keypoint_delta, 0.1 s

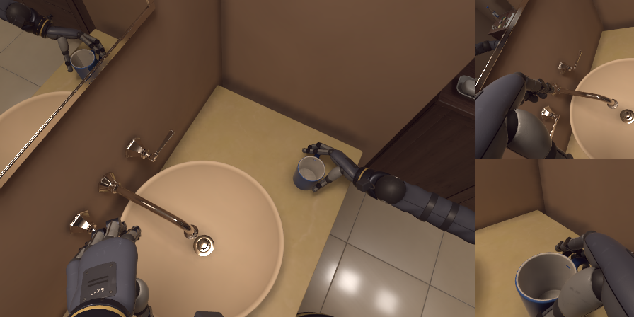R 242 899 355, -71 70 -1, -18 -17 97, 96, tips 15 -12 123, 21 106 124, 4 106 125, -13 107 122, -28 105 102. L -120 475 34, 0 100 0, 30 0 -95, 96, tips 15 12 123, 21 -106 124, 4 -106 125, -13 -107 122, -28 -104 102. Camera 1784, 3 92 39, 100 -3 0

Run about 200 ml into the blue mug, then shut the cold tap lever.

R500500500501500500501500500t500504501i500496501m500496500r500496500l500500500 L502503506493500497499500499t500496501i500504501m500504500r500504500l500503502
